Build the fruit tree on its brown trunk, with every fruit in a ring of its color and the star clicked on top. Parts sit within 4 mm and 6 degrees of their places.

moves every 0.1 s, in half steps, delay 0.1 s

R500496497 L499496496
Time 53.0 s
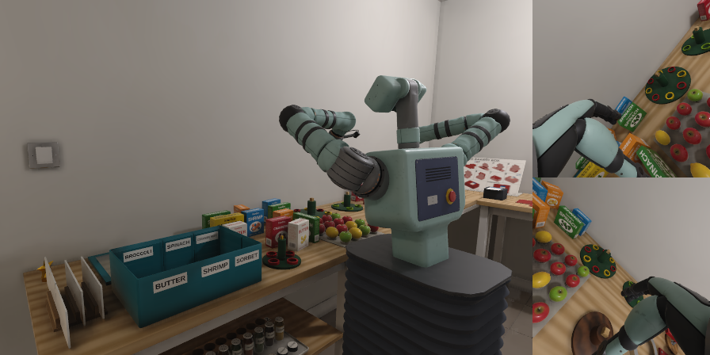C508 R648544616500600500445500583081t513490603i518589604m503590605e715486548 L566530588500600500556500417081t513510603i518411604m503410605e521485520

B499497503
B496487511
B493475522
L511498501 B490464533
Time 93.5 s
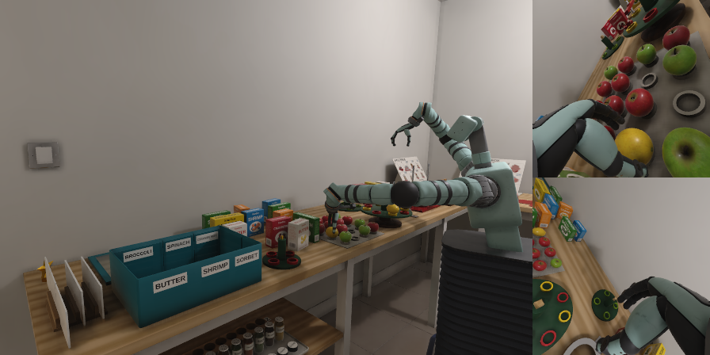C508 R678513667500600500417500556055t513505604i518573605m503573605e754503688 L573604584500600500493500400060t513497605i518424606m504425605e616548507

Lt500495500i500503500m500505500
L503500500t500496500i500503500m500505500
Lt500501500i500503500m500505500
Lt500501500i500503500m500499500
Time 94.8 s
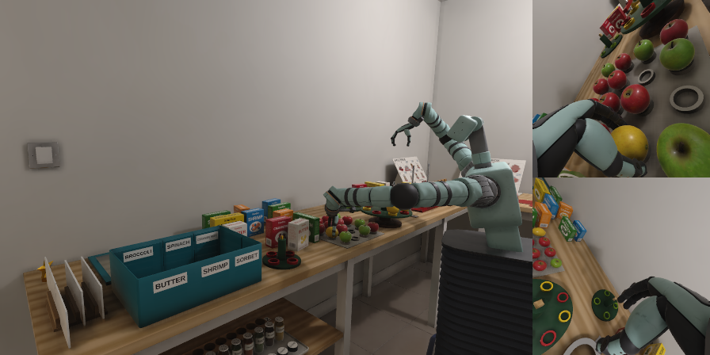C508 R678513667500600500417500556055t513505604i518573605m503573605e754503688 L573606585500600500493500400050t513495604i518434605m504430605e616549507

Lt501487499i499509499m500505499
Lt500489499
L503494500
L504478499t500489499
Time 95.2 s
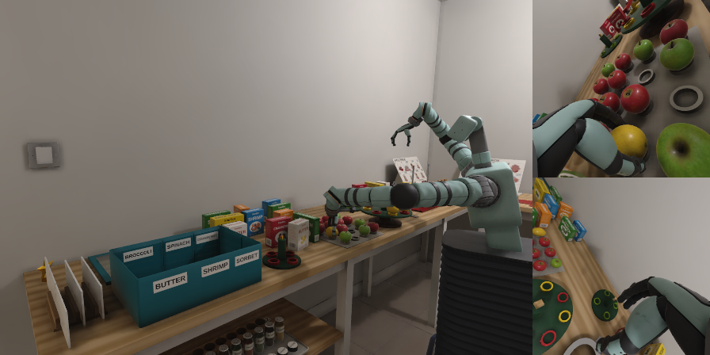C508 R678513667500600500417500556055t513505604i518573605m503573605e754503688 L573606585500600500493500400047t513492605i518435605m503431605e616549507

L506460501
L515438511
L526422525e499462508
L546422545e499462514
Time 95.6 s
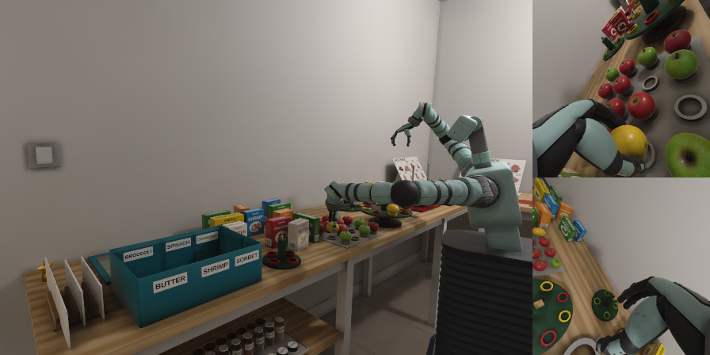C508 R678513667500600500417500556055t513505604i518573605m503573605e754503688 L574599586500600500493500400047t513492605i517435605m503431605e617546507

L564428564502502499500e496466524
L573440575
L580450579500502500500
L582460583
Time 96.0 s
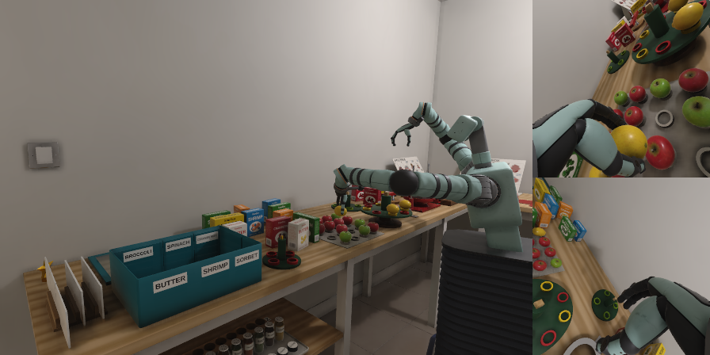C508 R678513667500600500417500556055t513505604i518573605m503573605e754503688 L587584599500600500492500400047t513492605i517435605m503431605e616538511

L583468584
L586474584502502499500e496478566
L586480584
L585484586500502500500
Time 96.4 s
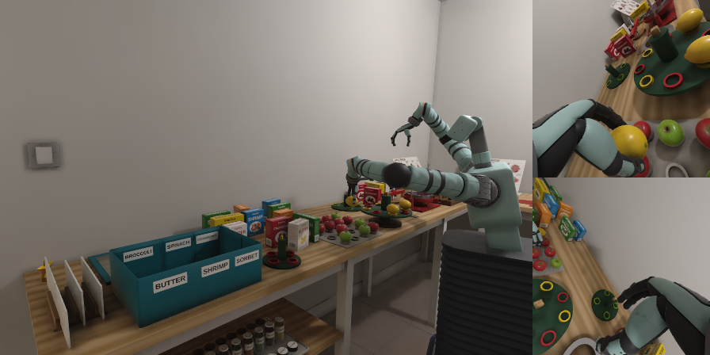C508 R678513667500600500417500556055t513505604i518573605m503573605e754503688 L605577617500600500491500400047t513492605i517435605m503431605e615533523

L585488586
L585492586503502500500
L586496584503502500500
L585498583e524490594
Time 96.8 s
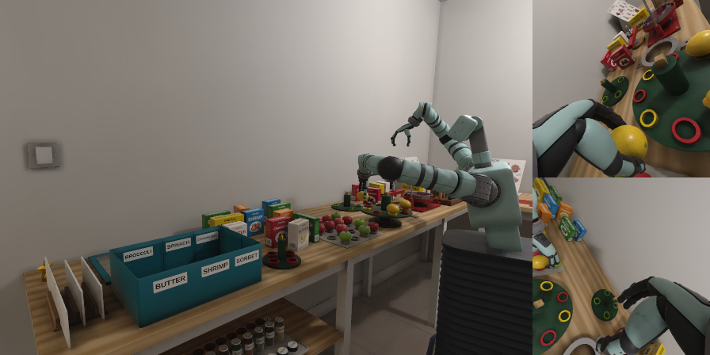C508 R678513667500600500417500556055t513505604i518573605m503573605e754503688 L623575637500600500490500400047t513492605i517435605m503431605e616529541

L585502586502502499500e532492598
L583508584
L581512581501502502500
L572518570
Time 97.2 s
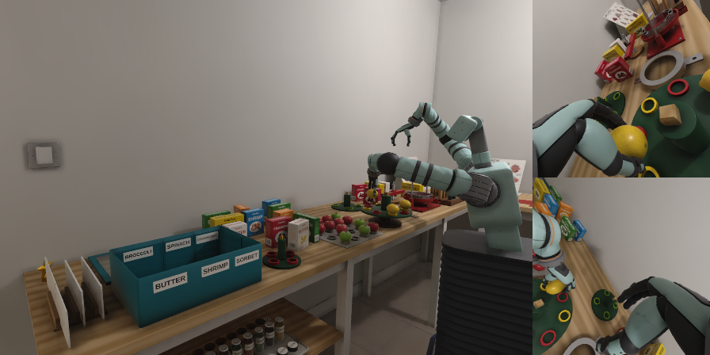C508 R678513667500600500417500556055t513505604i518573605m503573605e754503688 L642577656500600500489500401047t513492605i517435605m503431605e623527561

L560524559
L543530542
L529532528
L513528513
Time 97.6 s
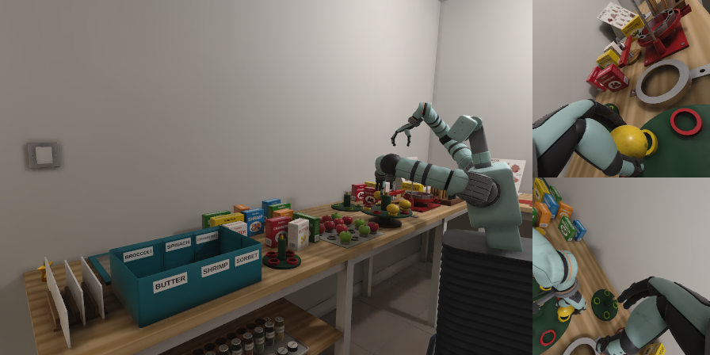C508 R678513667500600500417500556055t513505604i518573605m503573605e754503688 L655582670499600499488499401047t513492605i517435605m503431605e632530576

L504520502502500499500
L500508497
hold
hold
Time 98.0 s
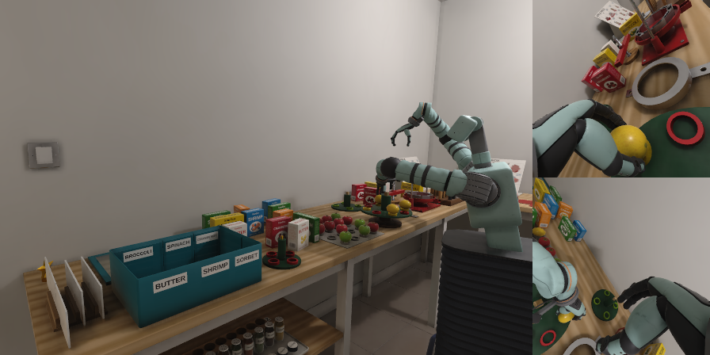C508 R678513667500600500417500556055t513505604i518573605m503573605e754503688 L657588672500600500488500401047t513492605i517435605m503431605e633534579

hold
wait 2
L498498494
hold
L501496494t499488499i500507499
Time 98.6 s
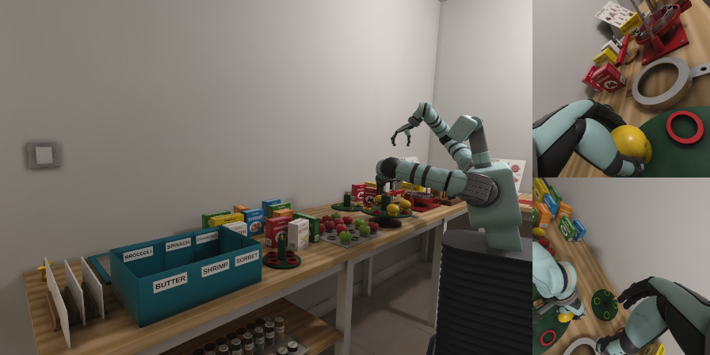C508 R678513667500600500417500556055t513505604i518573605m503573605e754503688 L657588672500600500488500401047t513492605i517435605m503431605e633534578

hold
hold
L502500499t500491499i500506499m500503499
L502504499500498500500t500497500i500502500m500501500
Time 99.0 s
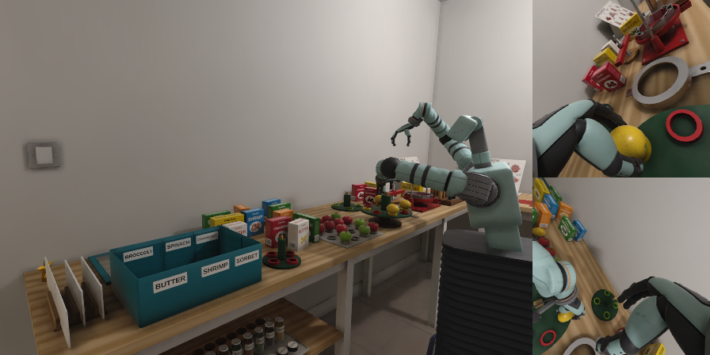C508 R678513667500600500417500556055t513505604i518573605m503573605e754503688 L657588672500600500488500401046t512492605i518435605m503431605e633534578

L500504497t501500500i500499500m500499500
Lt501501500i500498500
L502496496t500502500i500498500m500498500
Lt500502500i500498500m500498500
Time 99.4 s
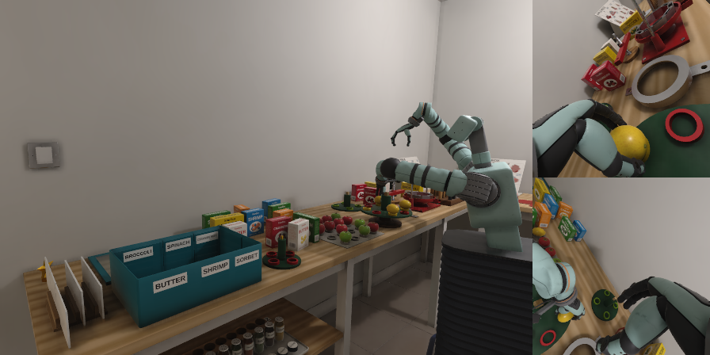C508 R678513667500600500417500556055t513505604i518573605m503573605e754503688 L657589672500600500489500401050t512494604i518434605m503430605e633534579

Lt500505500i500495500m500495500
Lt500503500i500492500
Lt501501500m500497500
L500496497
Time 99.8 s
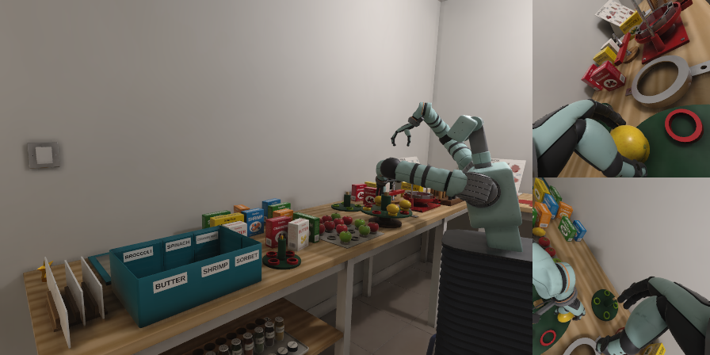C508 R678513667500600500417500556055t513505604i518573605m503573605e754503688 L657589672500600500489500401058t512498604i518429605m503426605e633534579

L499482496t501500500i500497500m500498500
L498466494500498500500
L480458485500496500500t500501500e493476482
L457458473501492502500
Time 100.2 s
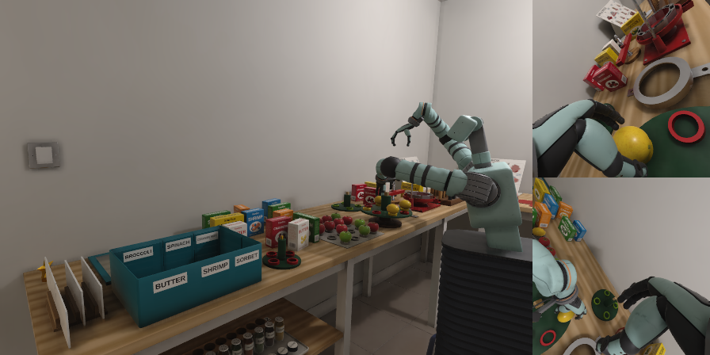C508 R678513667500600500417500556055t513505604i518573605m503573605e754503688 L656586671500600500490500401061t513497604i518424605m503424605e633532578

L431464458500480500500
L411472447500468500500
L403480443500460500500
L402484442500454500500
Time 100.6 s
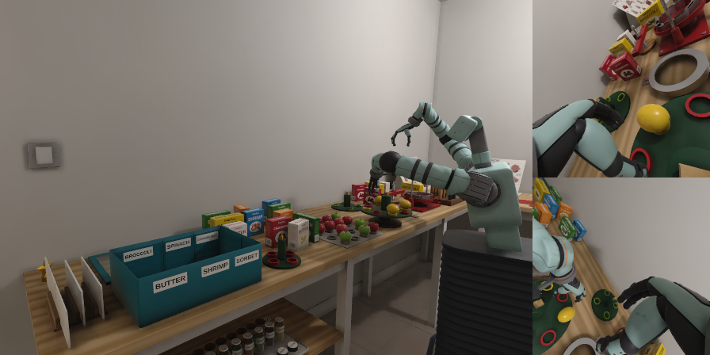C508 R678513667500600500417500556055t513505604i518573605m503573605e754503688 L642578664500600500504500400062t513498604i518423605m503423605e627526568

L402490442500452500500
L400492443500452500500e487480453
L400496443498452501500e491484461
L403498443498452501500e492490465
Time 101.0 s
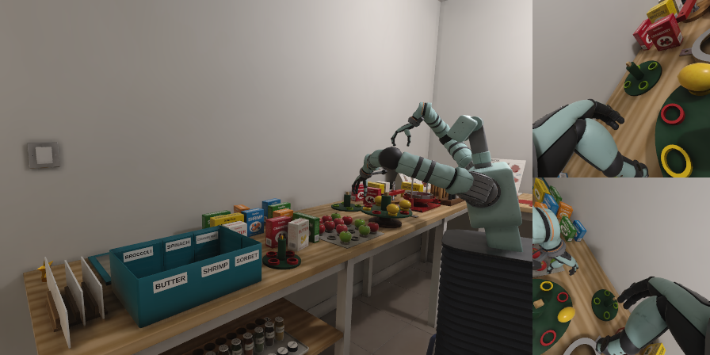C508 R678513667500600500417500556055t513505604i518573605m503573605e754503688 L620577651500600501539501408062t513498604i518423605m503423605e623521556

L402502442500452500500e493494472
L400502443500452500500
L401504444498452501500
L403508443498452501500
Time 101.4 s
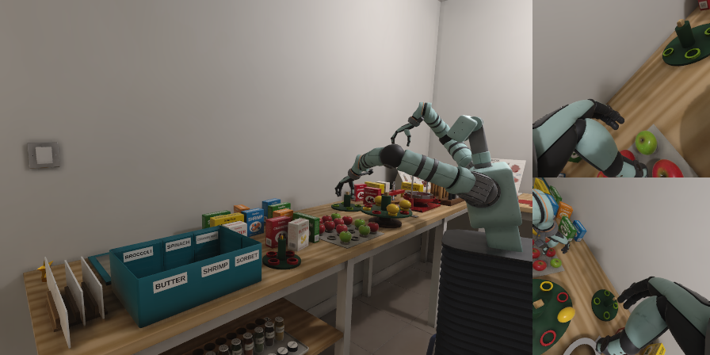C508 R678513667500600500417500556055t513505604i518573605m503573605e754503688 L597577639501600501570500428062t513498604i518423605m503423605e621519548

L403510443498452501500
L404514445498454501500
L404518445500454503500
L405522446500454503500
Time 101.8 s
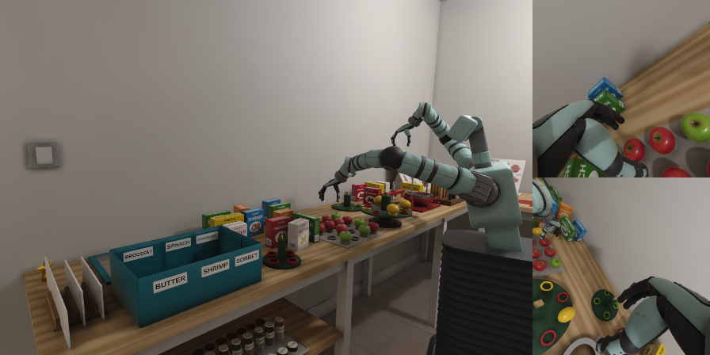C508 R678513667500600500417500556055t513505604i518573605m503573605e754503688 L575580627501600500591499458062t513498604i518423605m503423605e620521546

L414526450500460500500
L424530456500468500500
L441534466500478503500e499538527
L458536475500488503500
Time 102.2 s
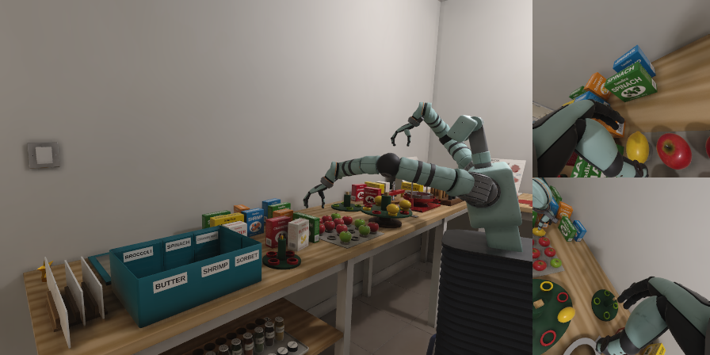C508 R678513667500600500417500556055t513505604i518573605m503573605e754503688 L556586616501600501599499487062t513498604i518423605m503423605e618529549

L476530484
L489522491
L499510496
L503502497
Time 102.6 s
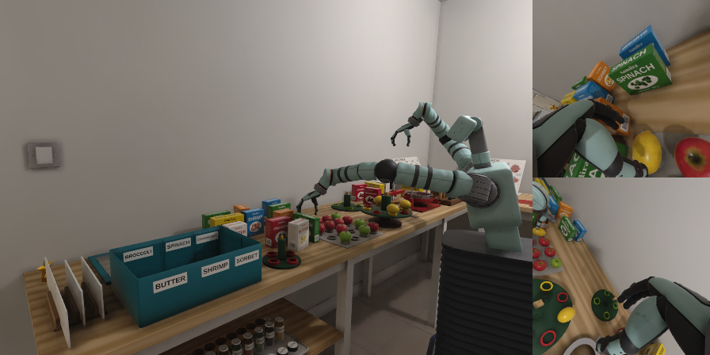C508 R678513667500600500417500556055t513505604i518573605m503573605e754504688 L549593612500600500600500493062t513498604i518423605m503423605e618534551

hold
hold
L502498499500498500500
hold
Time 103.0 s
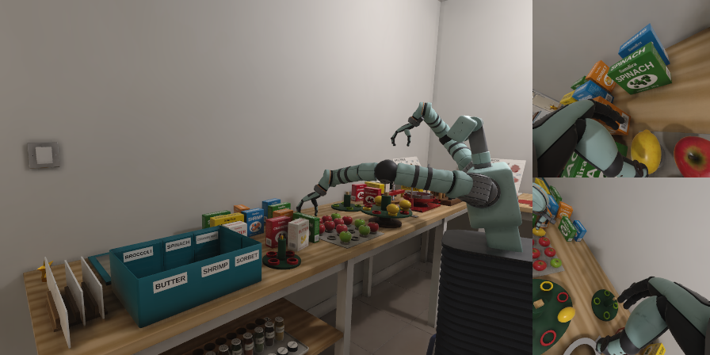C508 R678513667500600500417500556055t513505604i518573605m503573605e754504688 L549594612500600500600500493062t513498604i518423605m503423605e618534551

L504510499
L506526498
L504538499
L503546497t500498500i500501500m500502500
